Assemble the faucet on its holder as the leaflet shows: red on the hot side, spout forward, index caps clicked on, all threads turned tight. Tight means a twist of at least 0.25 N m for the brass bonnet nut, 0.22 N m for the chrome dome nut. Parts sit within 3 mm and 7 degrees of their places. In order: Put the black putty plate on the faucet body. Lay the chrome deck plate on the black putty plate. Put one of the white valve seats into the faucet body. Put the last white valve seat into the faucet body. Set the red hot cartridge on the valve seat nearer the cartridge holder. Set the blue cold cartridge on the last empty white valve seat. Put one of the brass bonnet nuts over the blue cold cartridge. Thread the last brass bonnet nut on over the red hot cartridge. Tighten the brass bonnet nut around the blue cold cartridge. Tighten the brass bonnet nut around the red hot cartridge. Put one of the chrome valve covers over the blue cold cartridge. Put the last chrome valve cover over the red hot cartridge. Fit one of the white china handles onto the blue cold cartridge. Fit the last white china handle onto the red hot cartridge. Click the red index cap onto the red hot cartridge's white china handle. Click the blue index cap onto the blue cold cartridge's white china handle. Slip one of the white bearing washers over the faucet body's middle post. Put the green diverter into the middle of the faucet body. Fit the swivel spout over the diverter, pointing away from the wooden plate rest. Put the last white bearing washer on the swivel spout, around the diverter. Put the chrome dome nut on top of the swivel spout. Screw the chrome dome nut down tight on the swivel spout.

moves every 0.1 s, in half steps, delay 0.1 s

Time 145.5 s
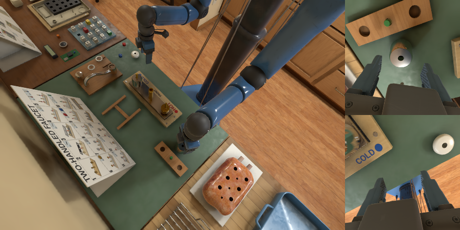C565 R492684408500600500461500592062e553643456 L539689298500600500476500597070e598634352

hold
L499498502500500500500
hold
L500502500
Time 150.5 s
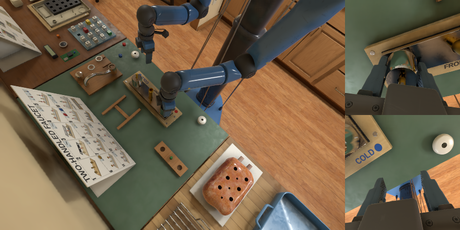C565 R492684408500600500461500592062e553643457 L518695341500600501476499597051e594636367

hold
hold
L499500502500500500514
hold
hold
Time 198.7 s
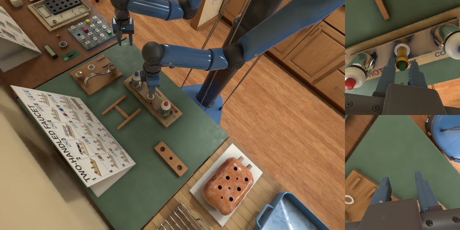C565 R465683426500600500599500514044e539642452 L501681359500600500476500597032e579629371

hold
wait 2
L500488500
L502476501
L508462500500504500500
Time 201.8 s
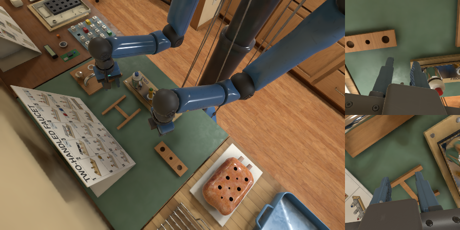C565 R457683362500600500592500538044e521642405 L512670307500600500457500590032e583630339

R477496535502548501500
R467496549502570501500
R460494559502584501500
R458494567504588501500
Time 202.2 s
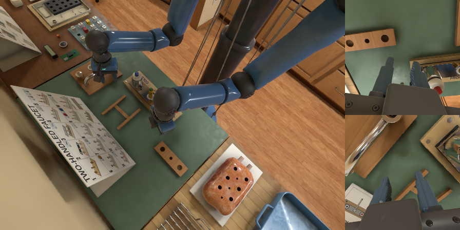C565 R451682371500600501600500497044e519642407 L512670307500600500457500590032e583630339

R460492568504586499500
R466490561504580499500
R475498545504562499500
R484506527505540497500
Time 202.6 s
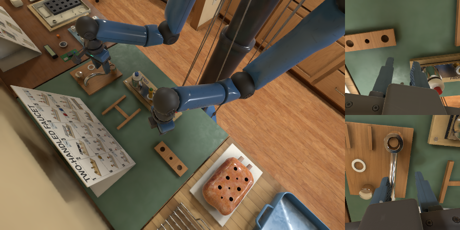C565 R443681385502600503579500438044e515641408 L512669308500600500457500590032e583630339

R492510514505520497500
R498510506502508499500
R499508502
R500504500
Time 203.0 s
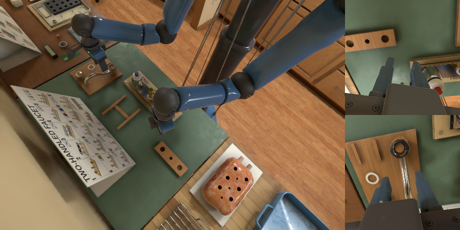C565 R441683387505600504569500428044e513641408 L512670307500600500457500590032e583630339

hold
hold
hold
hold
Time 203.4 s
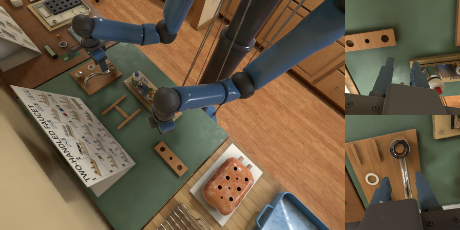C565 R441684387505600504569500428044e513641408 L512670307500600500457500590032e583630339

hold
hold
R501498498
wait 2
R500500500
hold
R501506498
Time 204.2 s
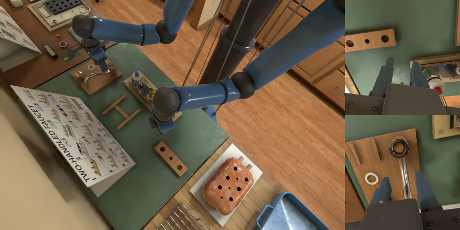C565 R441683387505600504569500428044e513641408 L512670307500600500457500590032e583630339

R500518494
R498536493
R499554498
R500554500
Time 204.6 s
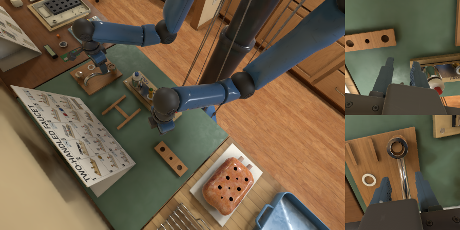C565 R441689386505600504569500428044e514641407 L512670307500600500457500590032e583630339

R500540500
R500522500
R502508501
hold
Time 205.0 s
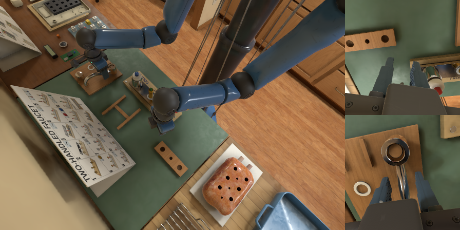C565 R441697386505600504569500428044e514641408 L512670307500600500457500590032e583630339

hold
R500500500500500500465
hold
hold
hold
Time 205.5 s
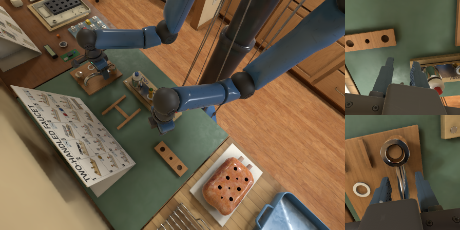C565 R441697386505600504569500428036e514641408 L512670307500600500457500590032e583630339

hold
hold
hold
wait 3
R500484500
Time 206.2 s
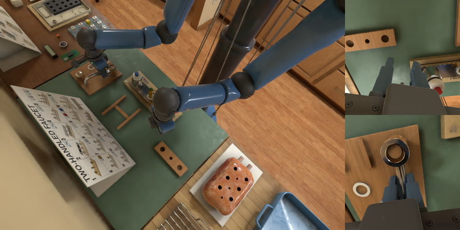C565 R441697386505600504569500428017e514641408 L512670307500600500457500590032e583630339

R500466500
R500450500
R502442499500498500500
R507446498498488499500
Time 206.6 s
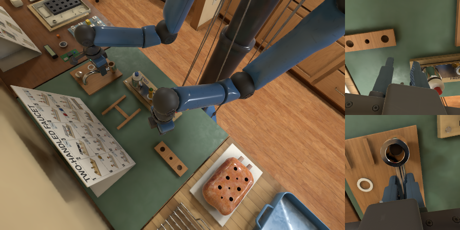C565 R441690386505600504569500428017e514641407 L512670307500600500457500590032e583630339

R516456496498474501500
R529468492495454503500
R543476487495438503500
R550480485495428503500
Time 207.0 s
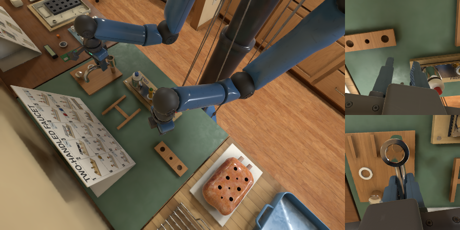C565 R445681384502600503586500449017e519642409 L512670307500600500457500590032e583630339

R554484484494424505500
R555486482494422505500
R555484482496422505500
R554484484498422506500
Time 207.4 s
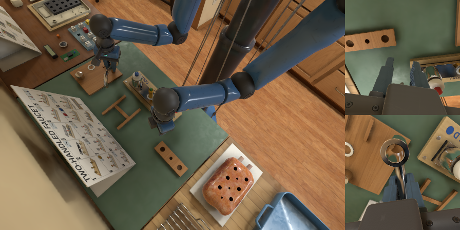C565 R457678381498600499600502505017e530643412 L512670307500600500457500590032e583630339

R554484484499422504500
R554482484501422504500
R554480484500422506500
R554482484501422504500
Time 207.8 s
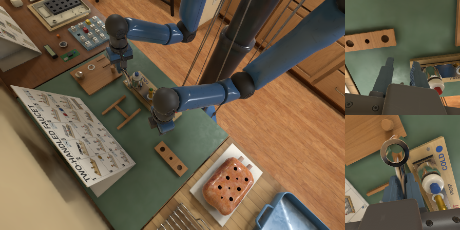C565 R469674377494600497579506561017e539643417 L512670307500600500457500590032e583630339

R555484482501422504500
R555486482499424504500
R556486485499424504500
R560488486501422504500
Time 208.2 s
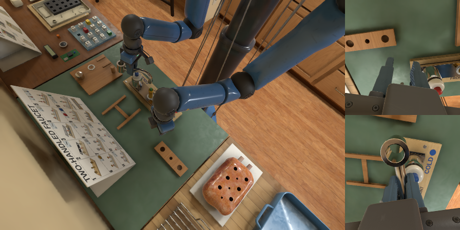C565 R481671374493600493531509595017e546642423 L512670307500600500457500590032e583630339

R565488485503422503500
R568490488503424503500
R570492489504426501500
R571496491506428500500
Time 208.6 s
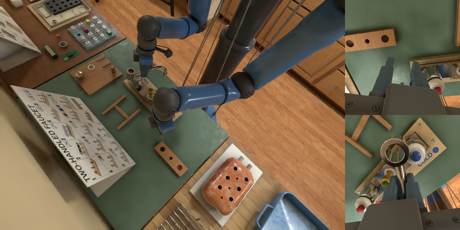C565 R496669371494599492472506596017e549640432 L512670307500600500457500590032e583630339

R566498494506434500500
R551504496504450499500
R534506497505466497500
R519506499505482497500
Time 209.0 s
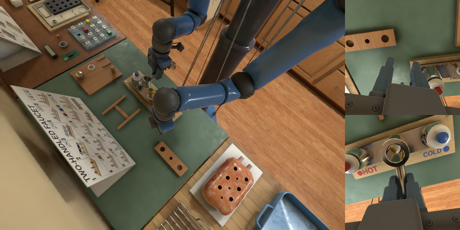C565 R508669369496600494434502575017e547639438 L512670307500600500457500590032e583630339

R509506498502492499500
R504504499501496498500
hold
hold
